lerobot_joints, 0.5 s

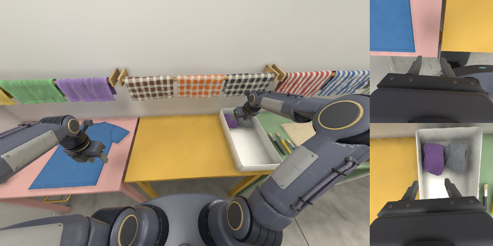R joints 15 23 2 94 -22 39 -6, 543 -352 152, 37 0 -93, 5 -100 2, 68. L joints -3 -7 -19 119 -25 64 -9, 299 354 187, 0 2 -100, -6 -100 -2, 48. Torso joints 480. Base. Head -3 49. Camera 50 -4 691, 66 -3 -75, -5 -100 0
{"right_j1.pos": 15.4, "right_j2.pos": 22.8, "right_j3.pos": 2.3, "right_j4.pos": 93.6, "right_j5.pos": -22.3, "right_j6.pos": 39.1, "right_j7.pos": -6.4, "right_grip.pos": 62, "left_j1.pos": -2.8, "left_j2.pos": -7.4, "left_j3.pos": -19.0, "left_j4.pos": 118.7, "left_j5.pos": -25.3, "left_j6.pos": 64.2, "left_j7.pos": -9.1, "left_grip.pos": 44, "t1.pos": 480.0, "forward.pos": 0.0, "left.pos": 0.0, "turn_left.pos": 0.0, "pan.pos": -3.0, "tilt.pos": 48.7}

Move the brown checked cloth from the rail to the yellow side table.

{"right_j1.pos": 6.1, "right_j2.pos": 12.1, "right_j3.pos": 5.7, "right_j4.pos": 98.7, "right_j5.pos": -27.4, "right_j6.pos": 52.4, "right_j7.pos": -7.2, "right_grip.pos": 58, "left_j1.pos": -8.8, "left_j2.pos": -6.2, "left_j3.pos": -11.9, "left_j4.pos": 108.6, "left_j5.pos": -27.2, "left_j6.pos": 74.2, "left_j7.pos": -15.4, "left_grip.pos": 47, "t1.pos": 479.9, "forward.pos": -0.1, "left.pos": 0.2, "turn_left.pos": 0.0, "pan.pos": -3.1, "tilt.pos": 48.7}
